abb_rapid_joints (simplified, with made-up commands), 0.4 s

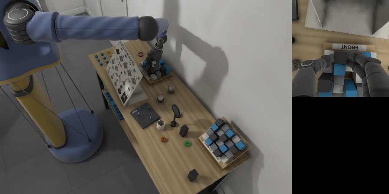R joints 90 24 -122 82 -68 17 51, 760 -178 101, -27 -2 -96, -10 100 1, 30, tips 0 -27 176, 15 26 178, -15 26 178. Torso joints 890. Base. Camera 246 -1256 1296, 24 56 -79, 92 -40 0
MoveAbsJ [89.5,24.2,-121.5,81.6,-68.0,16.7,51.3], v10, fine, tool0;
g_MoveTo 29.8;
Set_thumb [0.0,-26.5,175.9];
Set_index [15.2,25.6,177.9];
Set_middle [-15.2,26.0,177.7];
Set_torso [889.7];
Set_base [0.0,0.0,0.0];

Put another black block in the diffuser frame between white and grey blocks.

MoveAbsJ [89.5,24.3,-121.6,81.5,-67.9,16.6,51.2], v10, fine, tool0;
g_MoveTo 36.2;
Set_thumb [0.0,-30.5,176.2];
Set_index [15.2,29.7,178.0];
Set_middle [-15.2,30.1,177.8];
